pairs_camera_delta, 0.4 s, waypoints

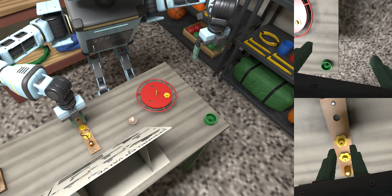R -293 104 855, 10 66 74, 79 -51 34, 26. L 260 -195 851, -2 56 83, 92 -31 23, 110. Base. Camera 833, 1 -56 -83

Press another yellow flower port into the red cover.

R: position x=-2 y=+5 z=+6 rotation rx=-0.1 ry=+0.0 rz=+0.2 | L: position x=+0 y=+0 z=+0 | base forward=-1 left=+0 turn_left=+0.0
